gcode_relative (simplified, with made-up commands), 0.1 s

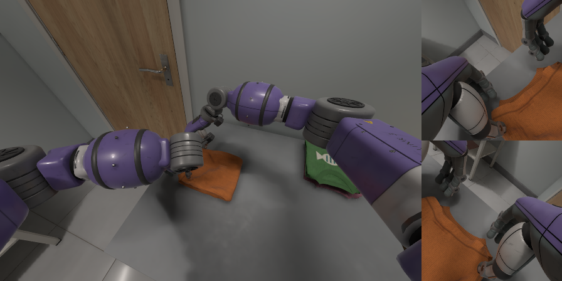R 553 -40 845, -13 -9 -99, 30 95 -12, 40, tips 15 20 125, 21 74 125, 4 75 125, -12 75 121. L 445 33 846, -1 -15 -99, -70 -71 11, 40, tips 15 -19 124, 21 -74 125, 4 -74 125, -13 -75 122. Base. Head -11 47. Camera 174 -16 1282, 67 -14 -73, -20 -98 0

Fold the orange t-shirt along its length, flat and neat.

T1 G91 G1 X0.0 Y0.0 Z0.0 A0.0 B0.0 C0.0 S40.1
T2 G91 G1 X0.4 Y-0.4 Z-0.1 A0.0 B0.0 C0.0 S39.8
